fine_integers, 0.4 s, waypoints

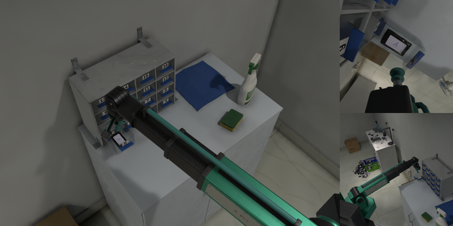R 662 -412 192, 13 -8 -99, -99 -2 -12, 40. Camera 387 271 1187, 7 -61 -79, -99 -12 0
66177,-41246,19202,-22103,21776,-2278,4000

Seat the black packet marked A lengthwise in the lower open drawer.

61968,-37073,24339,-21138,20823,-6804,4000
